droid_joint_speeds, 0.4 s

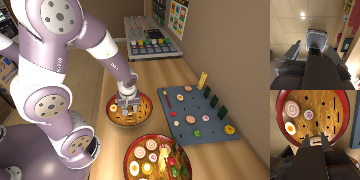R joints 39 -2 18 135 16 24 -64, 272 -330 103, 14 2 -99, 19 -98 0, 39. L joints -21 6 27 116 0 31 21, 341 78 78, 0 0 -100, 0 -100 0, 94. Torso joints 621. Base. Camera -128 -409 594, 74 9 -67, 9 -100 -3

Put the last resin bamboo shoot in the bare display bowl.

[0.01, 0.01, 0.01, -0.01, 0.01, -0.01, -0.02, 1.00, 0.00, 0.00, 0.00, 0.00, 0.00, 0.00, 0.00, 0.00, 0.000, 0.000, 0.000, 0.000]
